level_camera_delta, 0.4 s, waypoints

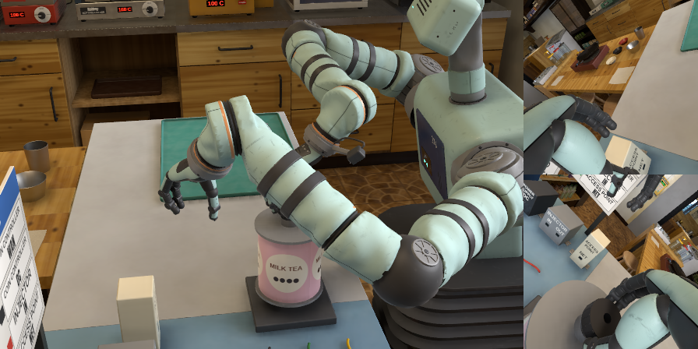R 44 557 951, 0 100 1, -100 0 -9, 42, tips 14 12 104, 18 67 105, 4 66 106. L -110 496 837, 8 99 15, 89 0 -46, 50, tips 13 -8 105, 18 -70 106, 4 -70 106. Base. Camera 776, -1 46 89, 100 1 0

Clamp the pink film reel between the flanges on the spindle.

R500500499500404500506t500498500i500502500m500503500 L500500499500500500501t500500500i500500500m500500500 B500500500
